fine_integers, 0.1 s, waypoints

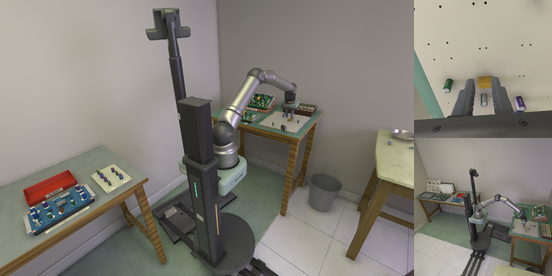R 737 -80 51, 23 0 -97, -1 100 0, 23. Base. Camera -602 -510 607, 63 61 -47, 66 -75 -8
73709,-8016,5073,-134,29046,-22,2280,0,0,0

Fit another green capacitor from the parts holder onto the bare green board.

75717,-12724,4858,-141,28540,-106,2280,0,-12,1
